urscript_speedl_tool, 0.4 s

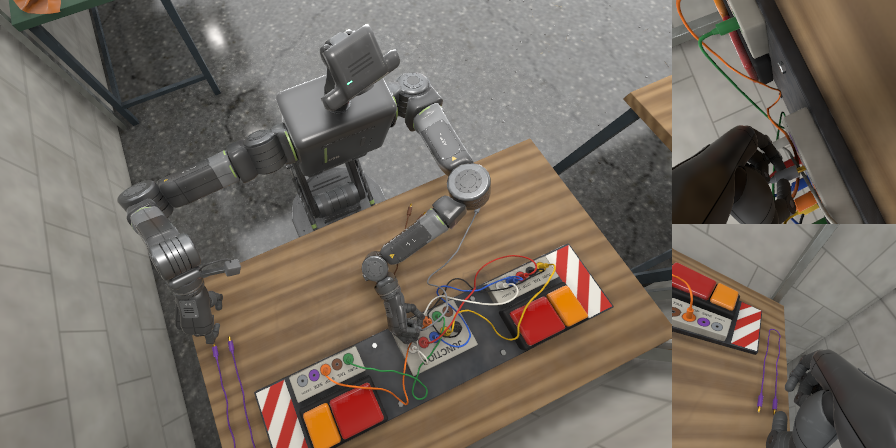R -303 740 16, 0 100 0, 1 0 -100, 15, tips 17 26 107, 17 68 108, 6 43 74, -10 40 66, -22 39 59. L 202 883 -16, 88 33 -35, 38 -3 93, 0, tips 16 -36 105, 19 -58 107, 6 -45 62, -11 -44 56, -22 -42 51. Base. Camera 1781, -3 95 31, 100 4 0

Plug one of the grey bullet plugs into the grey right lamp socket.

speedl(in_tool([0.000, 0.000, 0.000, 0.00, 0.00, 0.00]), a=5) # right
rq_move(216) # right
set_thumb([0.000, 0.000, 0.000]) # right
set_index([0.000, 0.000, 0.000]) # right
set_middle([0.000, 0.000, 0.000]) # right
set_ring([0.000, 0.000, 0.000]) # right
set_little([0.000, 0.000, 0.000]) # right
speedl(in_tool([0.003, 0.005, 0.002, 0.00, 0.00, 0.00]), a=5) # left
rq_move(255) # left
set_thumb([0.000, -0.005, -0.005]) # left
set_index([0.000, 0.003, -0.005]) # left
set_middle([0.000, 0.000, 0.000]) # left
set_ring([0.000, 0.000, 0.000]) # left
set_little([0.000, 0.000, 0.000]) # left
set_base([0.000, 0.000, 0.000])
